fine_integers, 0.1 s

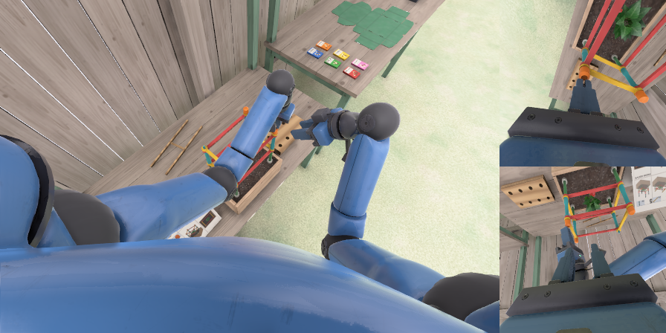R 489 -59 1217, 34 57 -75, -86 52 0, 32. L 604 9 1083, 18 -5 -98, 29 96 0, 3. Base. Camera 92 12 1738, 43 9 -90, 19 -98 0
48895,-5942,121691,-12107,21501,4653,3231,60372,932,108335,4306,29277,-342,260,0,0,0

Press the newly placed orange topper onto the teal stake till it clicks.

48886,-5935,121680,-12107,21501,4651,3231,60354,932,108339,4303,29267,-347,0,-18,-6,0
